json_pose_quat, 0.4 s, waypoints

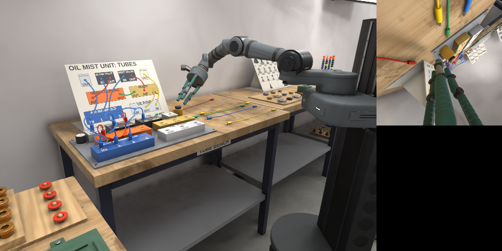R 677 -211 900, 42 70 -58, -86 51 0, 28. Base. Camera 566 995 1184, 6 -94 -33, -100 -7 0
{"arm": {"position": [0.677, -0.211, 0.900], "rotation": [0.399, -0.438, 0.773, 0.229], "gripper": 0.028}, "base": [0.000, 0.000, 0.000]}

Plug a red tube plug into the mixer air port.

{"arm": {"position": [0.678, -0.260, 0.876], "rotation": [0.403, -0.232, 0.839, 0.284]}}
